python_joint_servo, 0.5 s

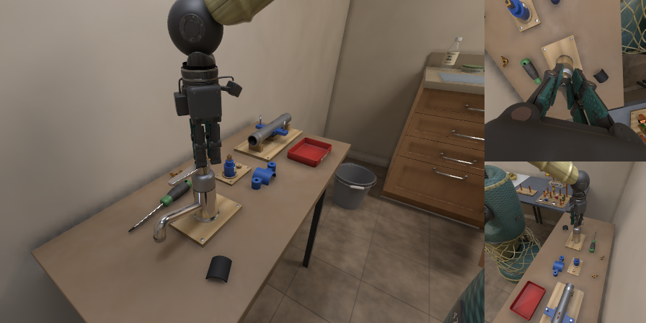R joints 156 5 29 106 -19 -56 162, 659 -11 959, 1 0 -100, -81 58 -1, 19. Torso joints 418. Camera 351 297 1199, 49 -70 -52, -82 -58 0
arm.servo_j([2.718, 0.087, 0.512, 1.843, -0.338, -0.984, 2.828])
arm.gripper.move(0.019)
torso.move(0.418)

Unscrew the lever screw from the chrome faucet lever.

arm.servo_j([2.711, 0.094, 0.521, 1.842, -0.356, -0.987, 2.788])
arm.gripper.move(0.000)
